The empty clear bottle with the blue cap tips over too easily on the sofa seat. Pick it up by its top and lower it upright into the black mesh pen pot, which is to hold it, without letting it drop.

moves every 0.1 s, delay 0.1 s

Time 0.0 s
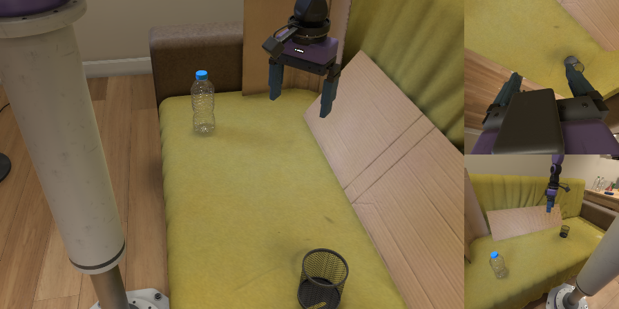C538 R532603419500600500582500442094e525479417

hold
R498501504
R494501510
R488502520
R482504530
R477505538
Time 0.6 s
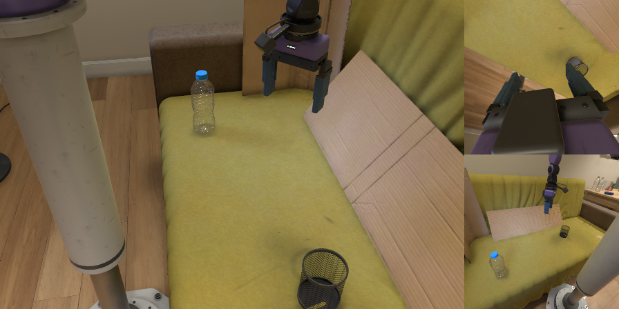C538 R528604425500600500582500442094e524479421

R475505542
R474506545
R473506545
R473506545
R474506545
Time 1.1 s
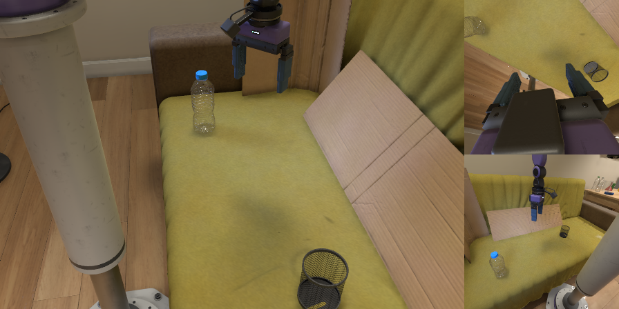C538 R512607452500600500582500442094e511483451

R474506545
R474505545
R474505545
R473506545
R473506545
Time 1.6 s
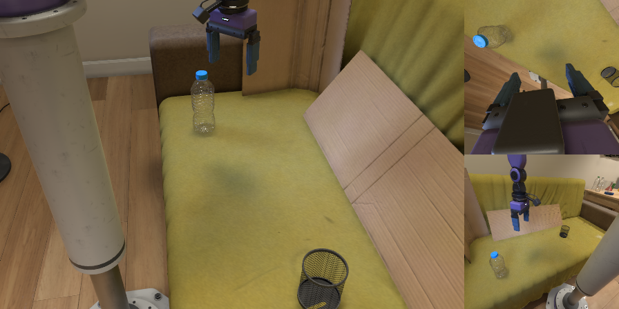C538 R499610474500600500582500442094e498486468

R474505545
R475507545
R475511544
R476516540
R480521534
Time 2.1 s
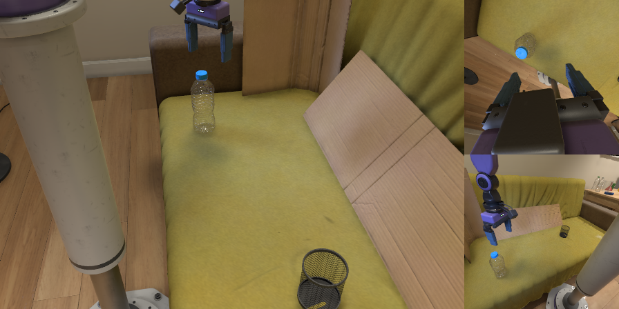C538 R483616501500600499582500442094e477494486

R486522523
R493519511
R498512504
hold
hold
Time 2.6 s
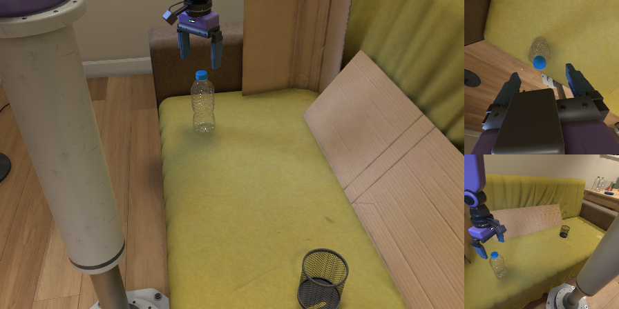C538 R480625508500600500582500442094e473503489

R500500500
hold
R500504501
R500510503
R500517503
R500523503
R500522502
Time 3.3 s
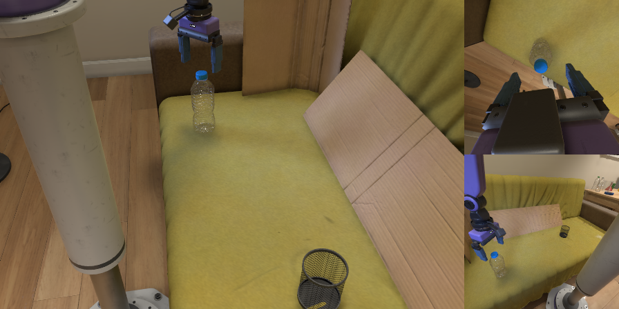C538 R480630509500600500582500442094e473510490

R500516501
R501509500
R501504500
R500501500
R500500500500500500460
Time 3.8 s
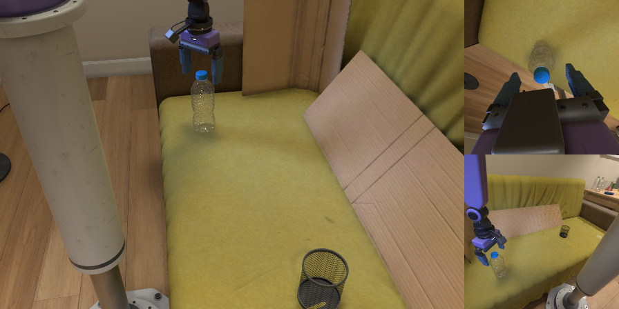C538 R480637509500600500582500442094e473515490

R500500500500500500460
R500500500500500500460
hold
R500499500500500500460
R500500500500500500460
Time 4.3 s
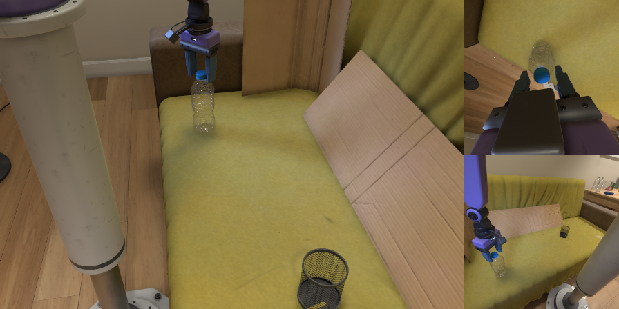C538 R480637509500600500582500442054e473515490

R500500500500500500460
R500500500500500500490
R500500500500500500490
R500500500500500500490
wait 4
R500493500
R500484500
R501472498
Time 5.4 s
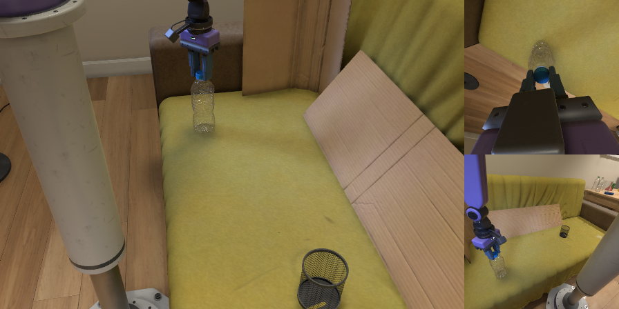C538 R480634509500600500582500442030e473512490

R502462495
R505456489
R508455482
R512460473
R515467464
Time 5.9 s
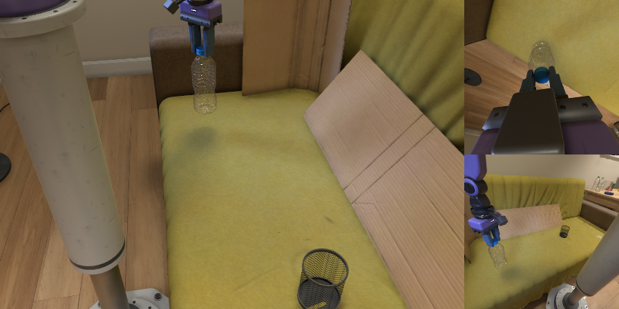C538 R482615504500600500582500442030e475493486

R518478458
R520487454
R521494452
R521498451
R522499452
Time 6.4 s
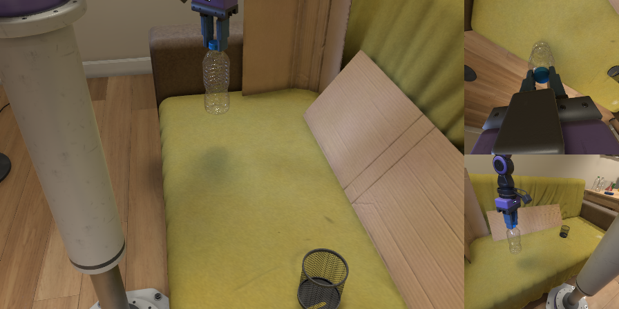C538 R493603478500600500582500442030e491479470

R522500452
R521500452
R521500452
R521500452
R521500452
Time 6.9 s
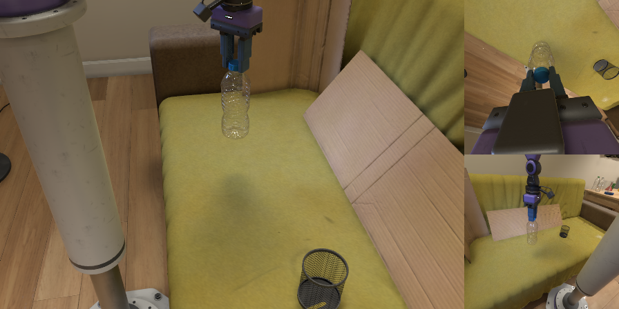C538 R505603452500600500582500442030e509479451

R521500452
R521500452
R521500452
R521500452
R521500452
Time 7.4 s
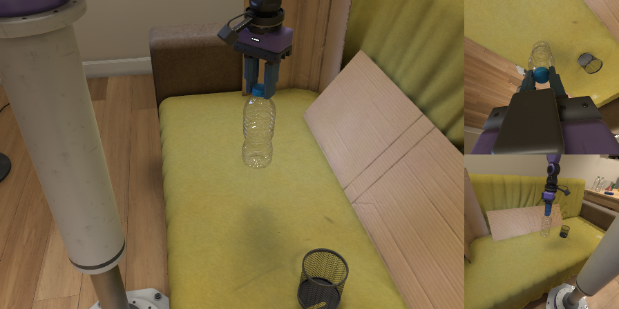C538 R516603425500600500582500442030e523479424

R522500453
R522500452
R521500452
R521500452
R521500453
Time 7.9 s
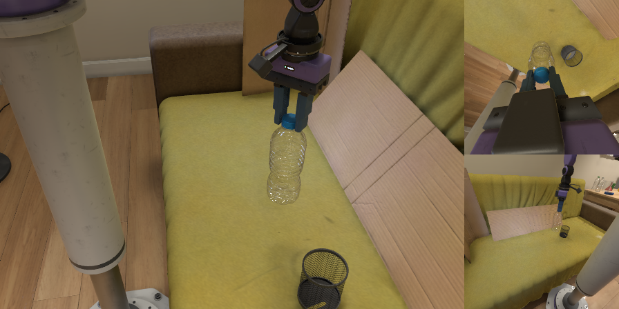C538 R528603398500600500582500442030e528479395

R521500453
R521500453e495503462
R519502456e495506468
R517504461e495509475
R512507473e496511485
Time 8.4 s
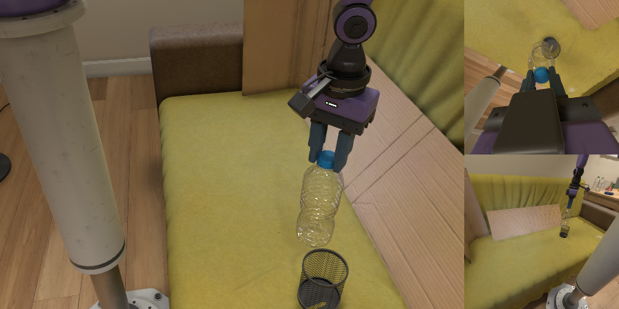C538 R539604373499600500582501442030e526481375

R507510485
R503507494
hold
hold
hold
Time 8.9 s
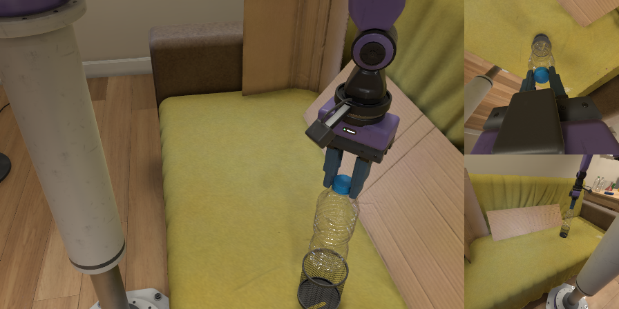C538 R542607367500600500582500442030e526484372

R501505499
R501512497
R501520497
R501526499
R500530500
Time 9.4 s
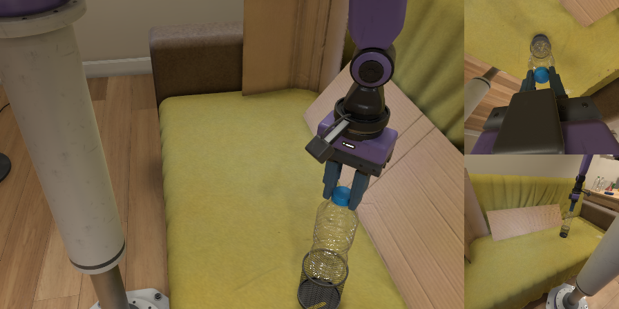C538 R542615366500600500582500442030e529492371

R500531500
R500531500
R500529500
R500524500
R500518500
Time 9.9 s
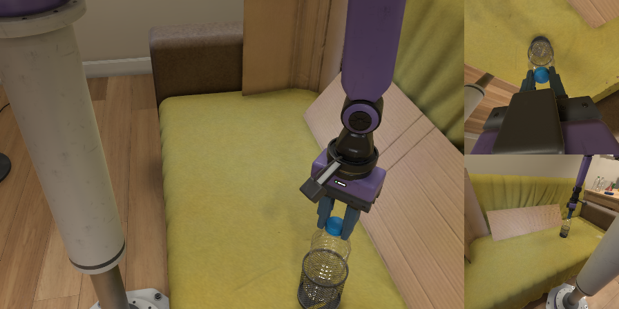C538 R542632366500600500582500442030e531508370

R500513500
R500509500
hold
R500501499
hold
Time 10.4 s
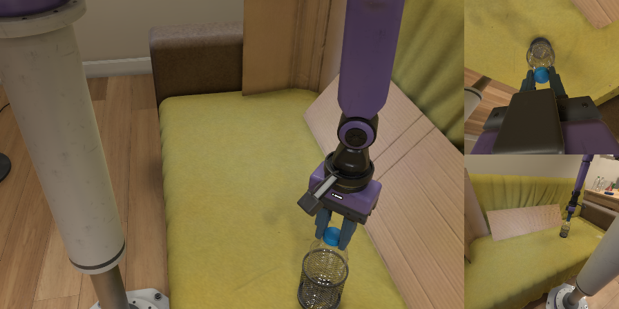C538 R542636366500600500582500442030e531512370

R500501500
R500501500500500500540
R500501500500500500540
R500501500500500500540
R500501500500500500540
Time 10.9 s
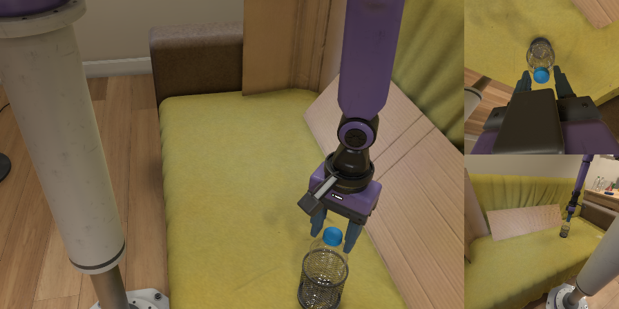C538 R542636366500600500582500442071e531512369

R500500500500500500523
hold
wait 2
R500499500
R500494500
R500486500
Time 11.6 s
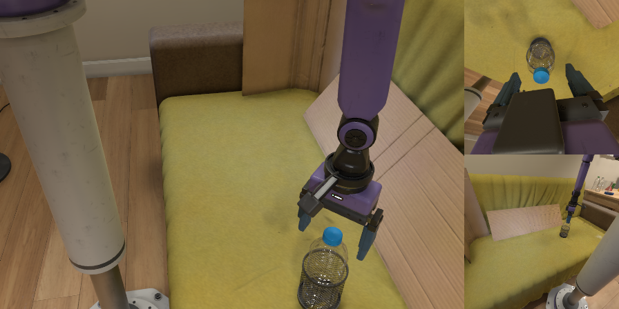C538 R542635366500600500582500442094e531511369

R500476500
R500468500
R500465500
R500466500500500500500
R500474500
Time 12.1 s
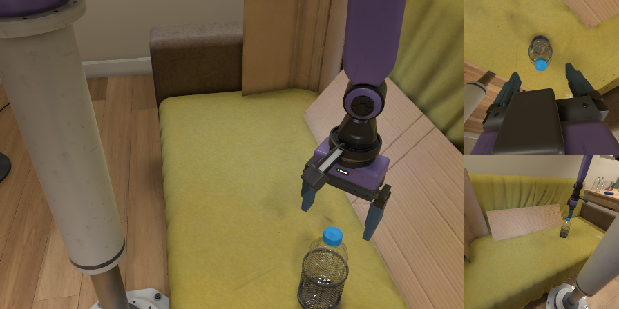C538 R542620366500600500582500442094e529495370

R500483500
R500492500
hold
hold
hold
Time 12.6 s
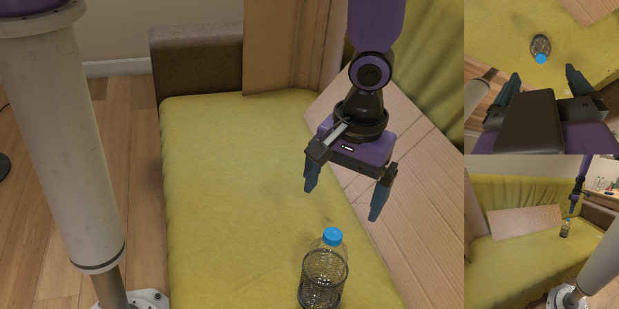C538 R542613366500600500582500442094e528490371

hold
hold
hold
hold
hold
